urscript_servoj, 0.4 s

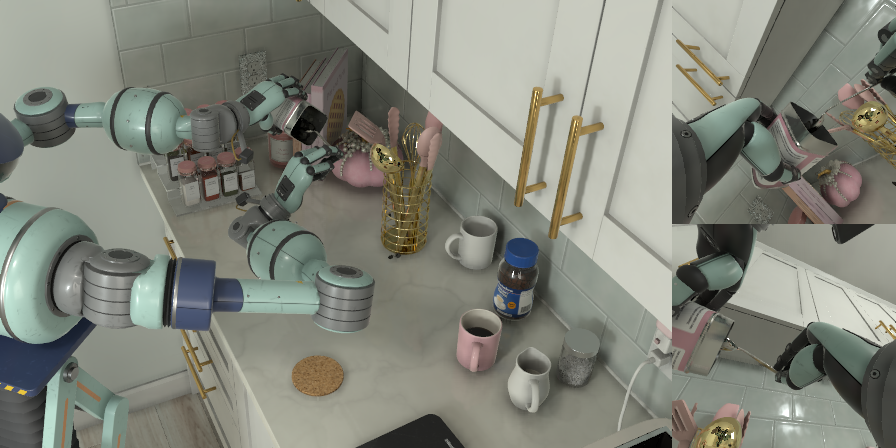R joints 69 66 -91 124 -55 -109 109, 545 -395 339, 83 -56 4, -17 -18 97, 0, tips 15 40 124, 24 51 126, 6 54 126, -10 44 55. L joints 98 -12 -89 75 14 -68 73, 629 -267 359, 73 -12 -67, -58 39 -71, 68, tips 15 -8 124, 21 -91 125, 3 -91 125, -13 -91 121. Torso joints 484. Camera -690 -847 1197, 74 27 -61, 34 -94 0
servoj([1.2089, 1.1462, -1.5838, 2.1574, -0.9680, -1.9008, 1.8956]) # right
rq_move(255) # right
set_thumb([0.015, 0.040, 0.124]) # right
set_index([0.024, 0.051, 0.126]) # right
set_middle([0.006, 0.054, 0.126]) # right
set_ring([-0.010, 0.044, 0.055]) # right
servoj([1.7145, -0.2168, -1.5498, 1.3021, 0.2491, -1.1854, 1.2815]) # left
rq_move(75) # left
set_thumb([0.015, -0.008, 0.124]) # left
set_index([0.021, -0.091, 0.125]) # left
set_middle([0.003, -0.091, 0.125]) # left
set_ring([-0.013, -0.091, 0.121]) # left
set_torso([0.484])

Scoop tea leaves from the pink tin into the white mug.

servoj([1.0662, 0.9928, -1.4233, 2.0484, -1.0353, -1.9491, 1.9662]) # right
set_thumb([0.019, 0.058, 0.117]) # right
set_index([0.021, 0.042, 0.122]) # right
set_middle([0.005, 0.045, 0.121]) # right
servoj([1.7146, -0.2164, -1.5495, 1.3035, 0.2488, -1.1862, 1.2816]) # left
rq_move(114) # left
set_thumb([0.017, -0.041, 0.119]) # left
set_index([0.020, -0.074, 0.125]) # left
set_middle([0.004, -0.082, 0.125]) # left
set_ring([-0.012, -0.087, 0.121]) # left
